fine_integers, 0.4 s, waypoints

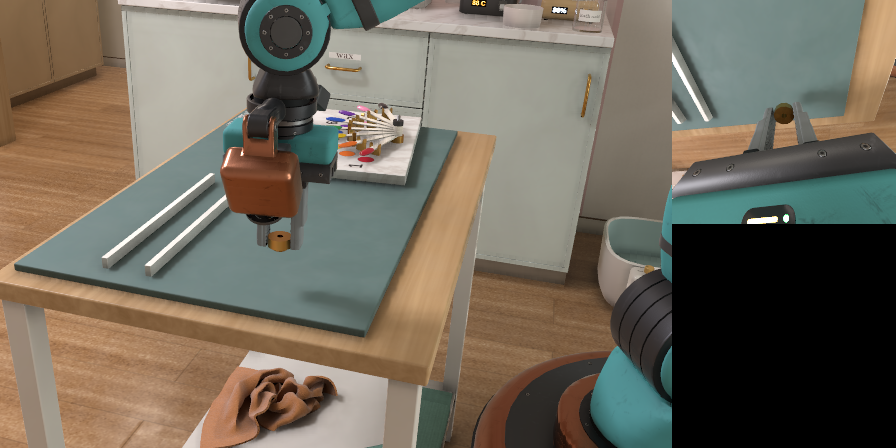R 521 224 795, 1 0 -100, -99 -16 -1, 26. Camera 254 881 1138, 27 -87 -42, -95 -31 4
52101,22418,79498,-23845,20373,-41,2566

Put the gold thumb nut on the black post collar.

52078,13013,83958,-24986,19071,-99,2002
